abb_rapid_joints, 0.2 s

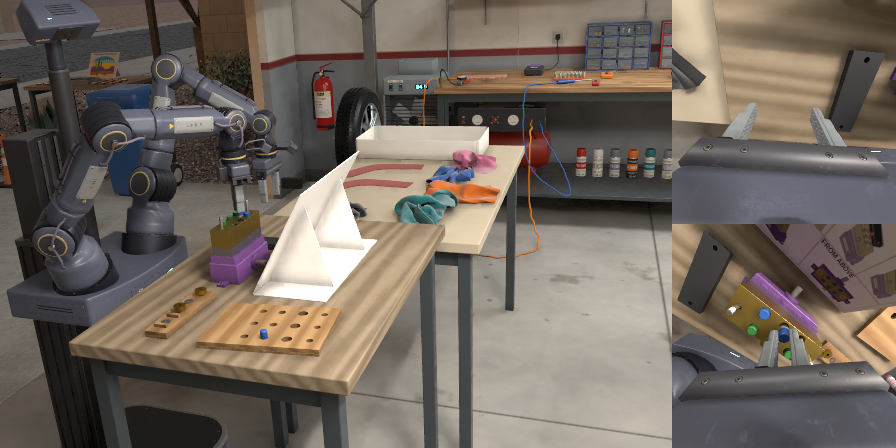R joints -19 41 34 80 -35 83 14, 432 43 181, 0 0 -100, 70 -71 0, 14. L joints -4 7 -24 109 -19 59 -11, 363 368 112, 0 0 -100, 0 -100 0, 74. Torso joints 509. Base. Camera 1300 -1497 723, -34 88 -33, 94 34 -6
T_ROB_R: MoveAbsJ [-18.7,41.1,33.9,80.2,-35.0,82.8,14.1], vmax, fine, tool0;
T_ROB_R: g_MoveTo 14.1;
T_ROB_L: MoveAbsJ [-3.8,6.6,-24.4,109.3,-18.9,58.7,-11.3], vmax, fine, tool0;
T_ROB_L: g_MoveTo 73.9;
Set_torso [509.3];
Set_base [0.0,0.0,0.0];

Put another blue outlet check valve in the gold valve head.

T_ROB_R: MoveAbsJ [-18.6,41.3,33.7,80.6,-35.1,82.2,14.2], vmax, fine, tool0;
T_ROB_R: g_MoveTo 0.1;
Set_base [0.0,-0.1,0.0];
